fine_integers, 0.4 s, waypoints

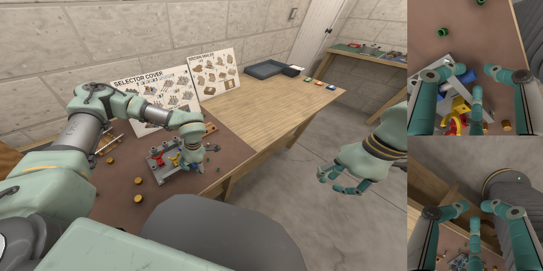R 375 -301 992, 0 0 -100, -88 47 0, 23, tips 0 -20 147, 16 10 146, -16 9 146. L 388 136 863, -1 1 -100, -64 -77 0, 37, tips 0 25 147, 22 -13 147, -28 -11 145. Base. Head 15 46. Camera 102 18 1378, 67 18 -72, 26 -97 0
37540,-30090,99234,-16121,26943,11,2262,0,-1997,14680,1646,956,14638,-1644,939,14629,38775,13574,86258,-29509,10647,116,3713,0,2453,14668,2223,-1253,14662,-2761,-1077,14533,0,0,0,2626,8062

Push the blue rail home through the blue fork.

37572,-30014,99247,-16125,26955,-15,2308,0,-2054,14692,1654,948,14625,-1648,951,14624,40230,18040,93108,-29509,10746,80,4617,0,2739,14671,2357,-1373,14662,-2957,-2187,14750,-4,17,4,2626,8062
